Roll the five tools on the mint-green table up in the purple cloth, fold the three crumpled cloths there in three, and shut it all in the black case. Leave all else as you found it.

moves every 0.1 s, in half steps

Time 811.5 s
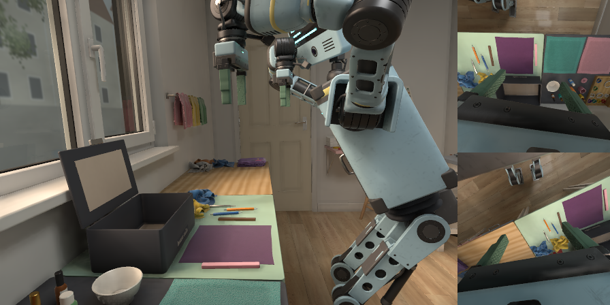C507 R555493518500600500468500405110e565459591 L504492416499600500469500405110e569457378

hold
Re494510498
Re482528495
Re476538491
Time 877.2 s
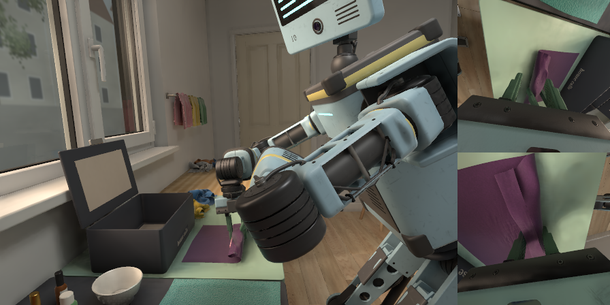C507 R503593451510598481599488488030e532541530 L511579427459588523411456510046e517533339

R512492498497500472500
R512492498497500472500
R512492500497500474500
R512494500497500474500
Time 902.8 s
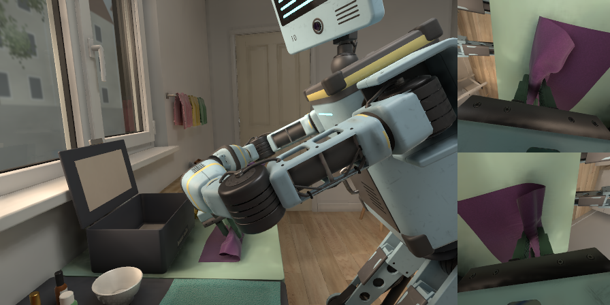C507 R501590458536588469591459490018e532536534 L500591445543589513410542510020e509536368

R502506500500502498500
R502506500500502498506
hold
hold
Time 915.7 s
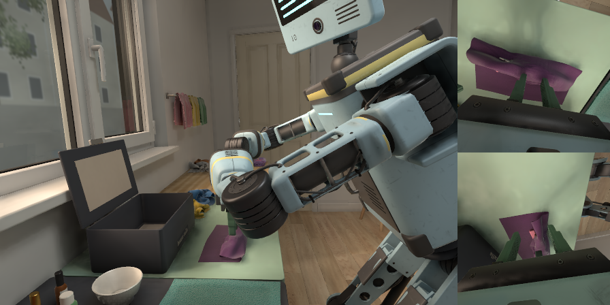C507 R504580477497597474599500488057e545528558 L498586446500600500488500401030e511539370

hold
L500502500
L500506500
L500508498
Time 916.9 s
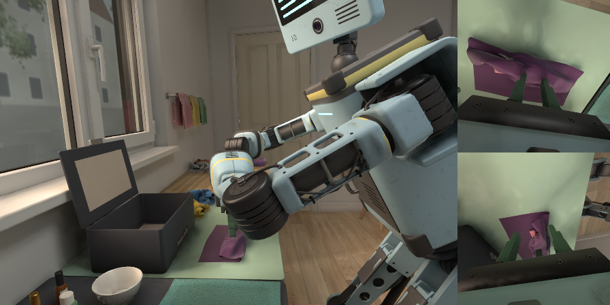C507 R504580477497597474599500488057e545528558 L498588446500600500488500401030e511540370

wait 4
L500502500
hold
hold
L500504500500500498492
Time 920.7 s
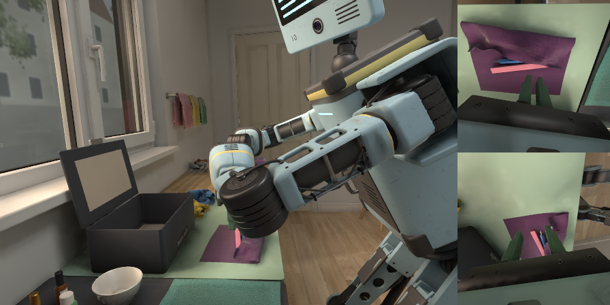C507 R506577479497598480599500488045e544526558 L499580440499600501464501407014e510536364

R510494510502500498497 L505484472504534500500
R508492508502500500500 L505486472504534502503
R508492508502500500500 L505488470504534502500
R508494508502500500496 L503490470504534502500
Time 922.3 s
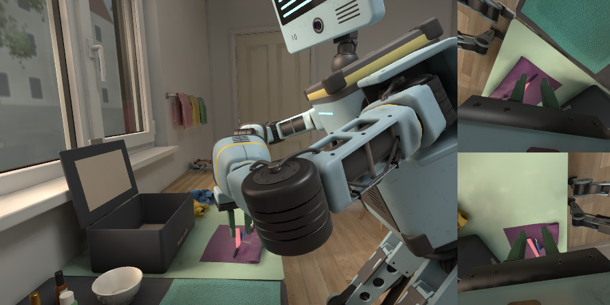C507 R513574486498599486599500488031e548523562 L503575416501599514403504474029e518527333

L502500494500506500500
hold
L500500500
hold
R498502498500500500497 L498502500
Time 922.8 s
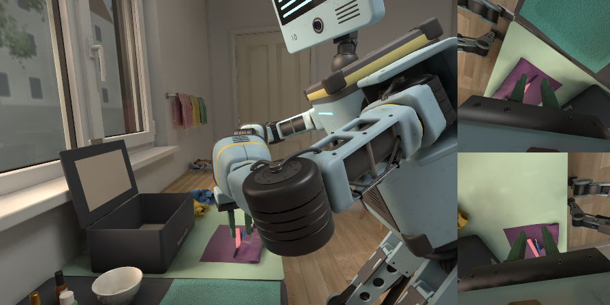C507 R513574486498599486599500488031e548523563 L503575416501599514403504477029e518527332

R490510492502500502500 L488508506498506502500
R479518487506500502500 L478518513496512504497
R469530481508500504500 L465528521492518506500
R459538475510500506496 L455536526490524508500
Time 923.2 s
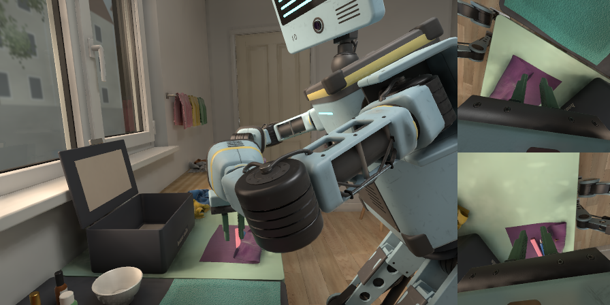C507 R508579483496599491599503488024e545525558 L498579419499600510401501487026e516528337

R457540474512500506500 L455540526488528510496
R459538475512500506496 L457538524488528512494
R461536481512500506500 L461536519490526510500
R466534487510500504500 L465534515492522506500
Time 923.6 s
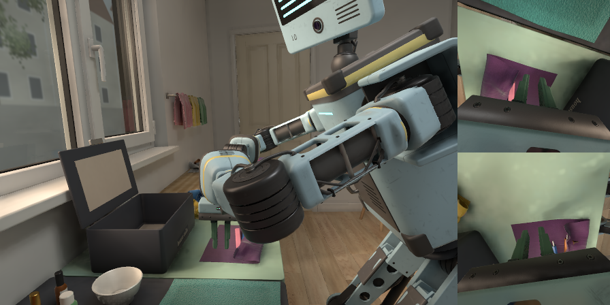C507 R500586479493600499599506488020e537529548 L490586423494600503400494505020e512530347

R472530491506500498500 L470532513494514500500
R476528493502500494500 L476528513498504494500
R482524495498500492500 L482524509500500492500
R486520497498500492500 L486518505500500492500
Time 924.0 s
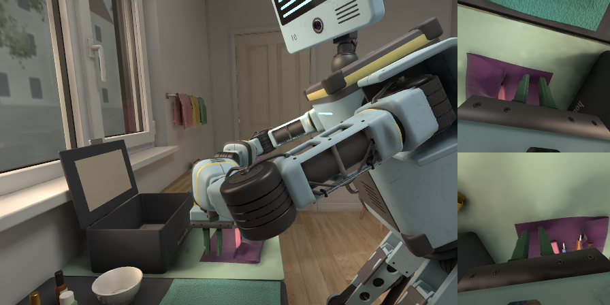C507 R494593477498600500599502489020e535531543 L484593426498600500401498512020e511532352

R490512498 L490512502500500494500
R494508498500500496500 L494506502500500496500e494496506
Re496496498
L500500500
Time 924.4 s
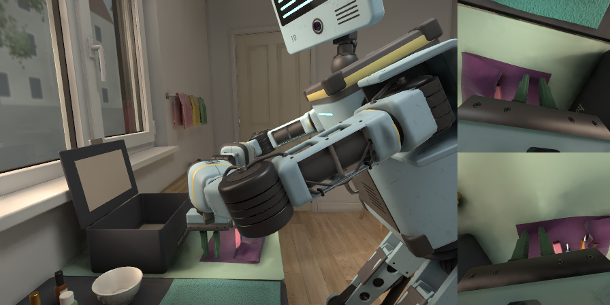C507 R493594477500600500599500489020e534532541 L483594426500600500401500512020e510531354

hold
hold
L500502500
R500502500
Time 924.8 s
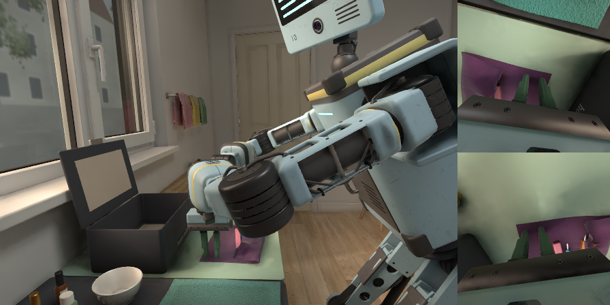C507 R493594477500600500599500488020e533531541 L483595426500600500401500512020e510531354

L500504500
R500504500 L500504500
R500504500 L500504500
R500504500 L500504500
L500504500
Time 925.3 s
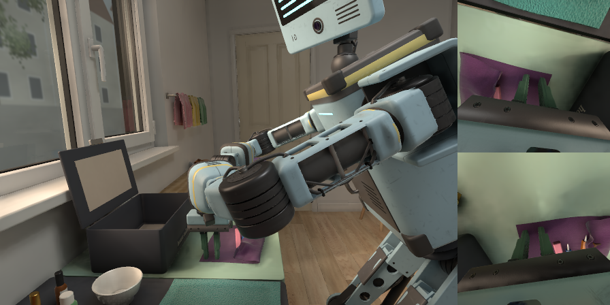C507 R493595477500600500599500488020e534531541 L483595426500600500401500512020e510532354

R496504500 L498506500
R492504500 L494506500
R486504501 L490504500500502500500
R478504503500502500500 L486504501
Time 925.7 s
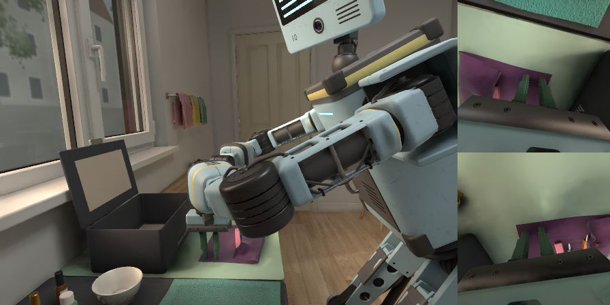C507 R492595477500600500599500488020e533531541 L483595426500600500401500512020e510532355

R472504503500504500500 L480504499500502500500
R470504503500504500500 L478504499500504500500
R468504501500504500500 L478504501
R468504501 L478502501500504500500
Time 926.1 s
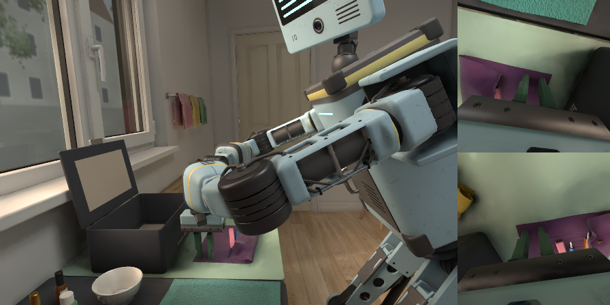C507 R485595477500600500599500486020e532531538 L478595426500600500401500514020e509531356

R470502503500502500500 L478502501
R474502503500502500500 L480504501500504500500
R480504501500502500500 L486504501
R488502500 L492502500
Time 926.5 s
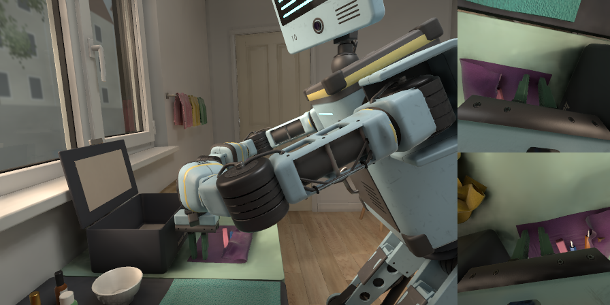C507 R480594477500600500599500484020e530531536 L475595427500600500401500517020e509531358

R494502500
hold
hold
hold
R502494500 L500494500500498500500
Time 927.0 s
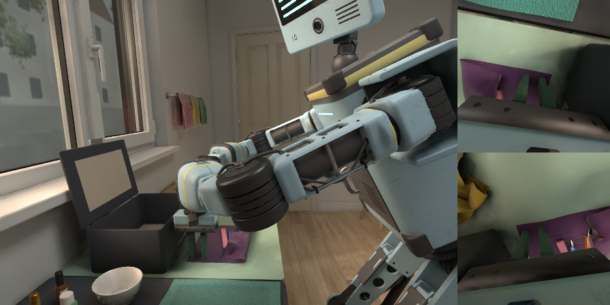C507 R480594477500600500599500484020e530531535 L474595427500600500401500517020e509531358

R504486500500496500505 L502484500500496500504
R512478498500494500500 L508476500500494500500
R522476497500494500500 L518476499500492500506
R540480495500496502500 L530480499500494502500
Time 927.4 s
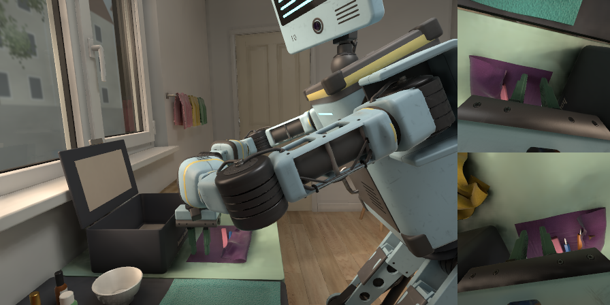C507 R482591477500600500599500487025e530529537 L476591426500600500401500513027e509529356

R558484492500498502504 L540484499
R572488491 L550488498500500502500
R574492491 L552492498500500502503
R562496492500500500500 L544496498500500502500
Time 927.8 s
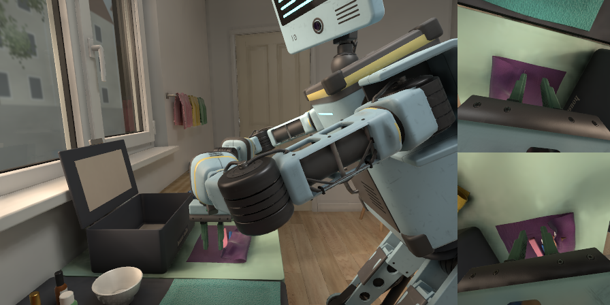C507 R494588475499600500599501488029e534530543 L485588426498600500401498512030e510530352

R548498492 L532498499500500502500
R530508497e504500508 L522508499
R520516497500500500500 L516516499
R512522498 L510524502
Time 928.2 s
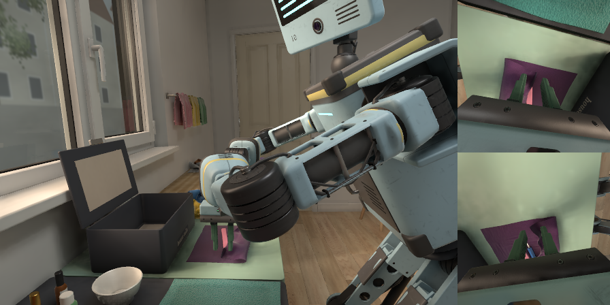C507 R504589474498600500599502488029e535531545 L491590426497600501401497511030e511532350

R508524498 L506524502
R504522498 L504522500
R502516498 L500516500
R500508500 L500508500
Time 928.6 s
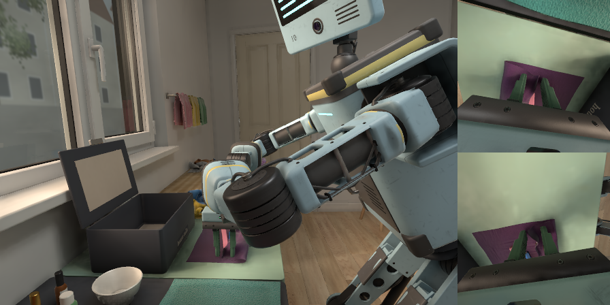C507 R505594474498600500599502488029e536533544 L492594426497600501401497511030e512534351

hold
hold
hold
hold
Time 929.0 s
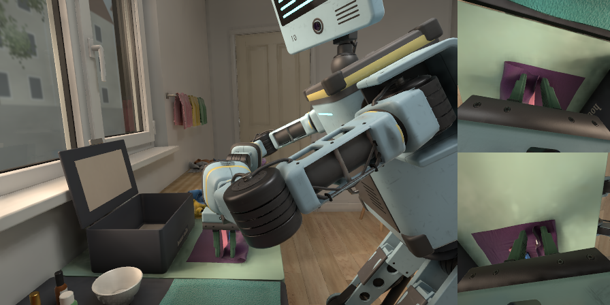C507 R505594474498600500599502488029e536533544 L492594426497600501401497511030e512534351

hold
hold
hold
hold
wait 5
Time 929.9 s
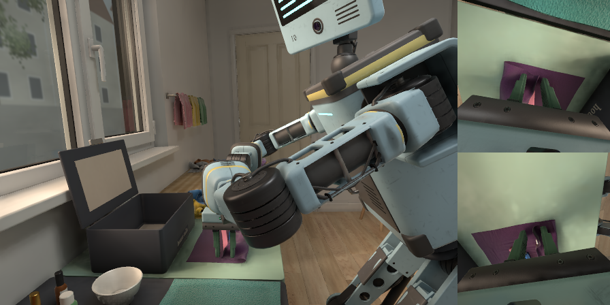C507 R505594474498600500599502488029e536533544 L492594426497600501401497511030e512534351

hold
hold
hold
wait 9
R500500500500500500496 L500500500500500500495
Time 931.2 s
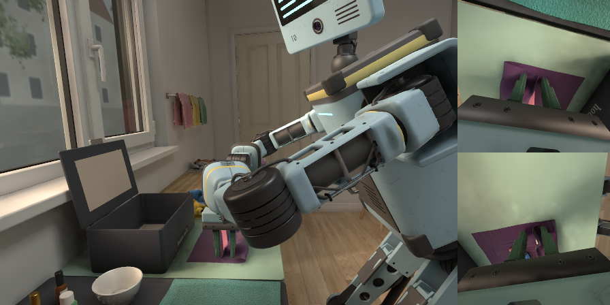C507 R505594474498600500599502488029e536533544 L492594426497600501401497511030e512534351

hold
R502500500
hold
R500502500500500500489 L500500500500500500489
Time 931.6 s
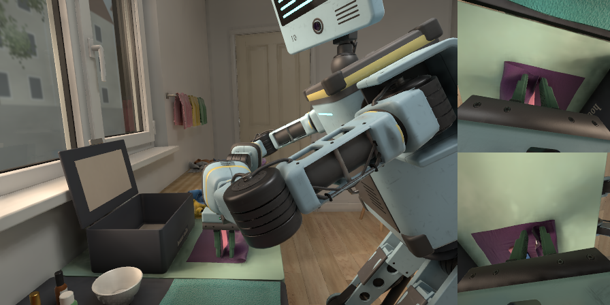C507 R505594474498600500599502488025e536533544 L492594426497600501401497511025e512534351

R500502500
R502500500500500500493 L502502500500500500493
R504500500
R504500500
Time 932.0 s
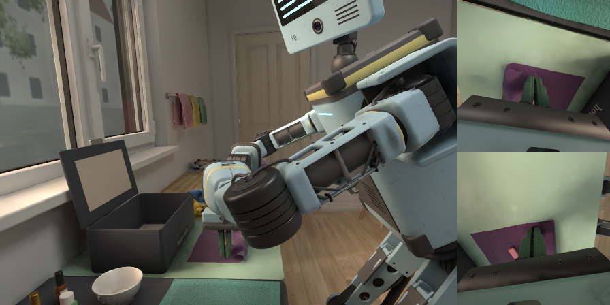C507 R505594474498600500599502488003e536534544 L492595426497600501401497511004e512534351

L500500500500500500497
hold
R500500500500500500495
hold
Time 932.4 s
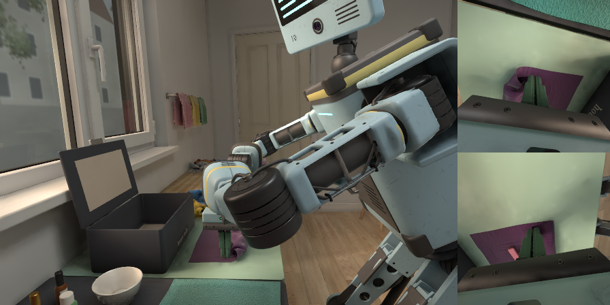C507 R506594474498600500599502488002e537534544 L493595426497600501401497511002e512534351

hold
hold
hold
L502502500
hold
hold
L500500500
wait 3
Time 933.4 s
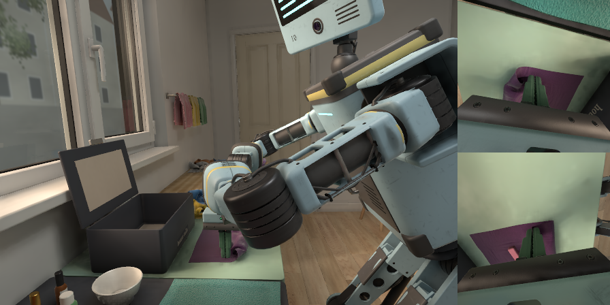C507 R506594474498600500599502488002e537534544 L493595426497600501401497511002e512534351

R500496500 L500494500
R502490500 L502488500e496488500
R502482500 L504480500
R502478500 L508476498
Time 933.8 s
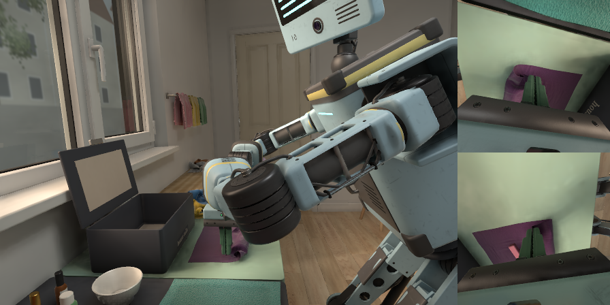C507 R506591474498600500599502488002e536533545 L493591426497600501401497511002e512532350

R504478500500500502500 L512474496498502502500
R506476500 L514474495
R510476498500500504500 L518474495500500502500
R514476497 L522476493
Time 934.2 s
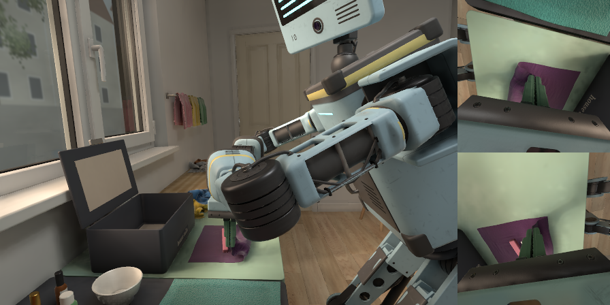C507 R508586473496600500599504488002e536531546 L497586425495600500401495512002e511530349

R518480497500500504500 L526480493500500502500
R518484497500500504500 L528482493500500504500
R518490497500500504500 L528488495
R520494497500500504500 L526494493500500502500
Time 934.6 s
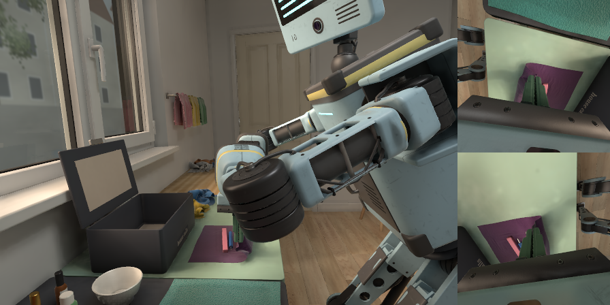C507 R512583473493600500599507488002e537530547 L503583424493600501401493512002e512529346

R522498497 L528500493500500502500
R522500497500500502500 L530502495500500502500
R524500497 L530502495500500502500
R526500497500500502500 L530500495500500502500
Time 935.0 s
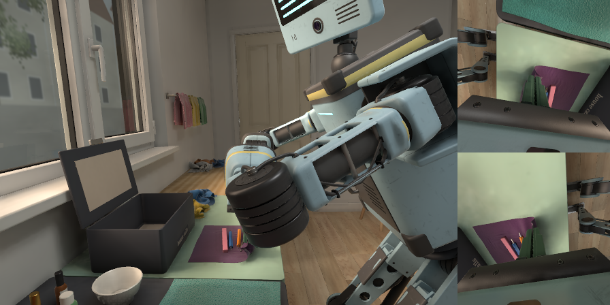C507 R517583472492600501599508488002e537531547 L509583422491600501401491512002e513531345

R524500497500500504500 L528500497500500502500
R520500497 L526500497500500502500
R516500497 L518500497500500502500
R510500500 L512500498
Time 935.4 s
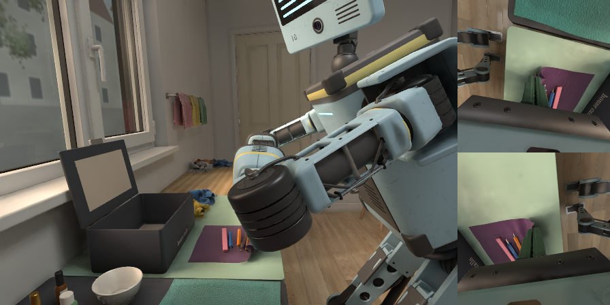C507 R521583472490599501599510488002e538532547 L514583422490599501401490512002e514532344

R506500500
L502500500
hold
hold
hold
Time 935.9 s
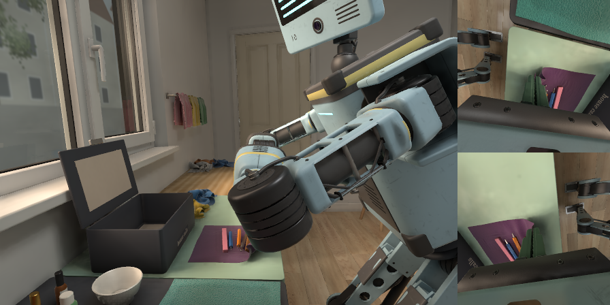C507 R521583472490599501599510488002e538532548 L514583422490599501401490512002e514532344

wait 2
R504504500 L504502500
R508506500 L510506500
R512510500 L518512497500500498500
R516512497502500498500 L520514497
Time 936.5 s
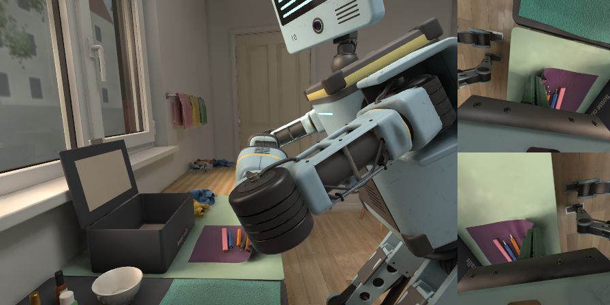C507 R523584472490599501599510488002e539533548 L516584421490600501401490512002e514533344

R518514497502500496500 L522516497500500498500
R518514497500500496500 L522516497500500496500e502506500
R520518497500500496500e502506500 L522518497500500494500e502506500
R520520499500500496500 L522518497500500494500
